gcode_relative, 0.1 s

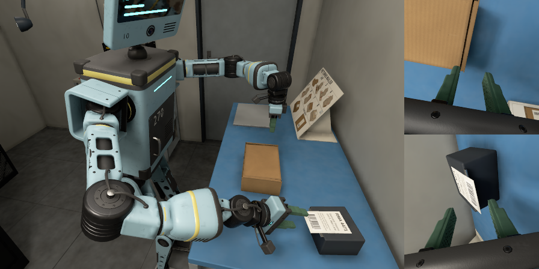R 612 -299 104, 82 40 -41, -41 -9 -91, 50. L 535 125 161, 0 1 -100, -2 100 1, 35. Base. Camera 472 -775 672, -23 81 -53, 97 25 -4

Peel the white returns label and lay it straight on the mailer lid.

T1 G91 G1 X5.9 Y3.8 Z-3.0
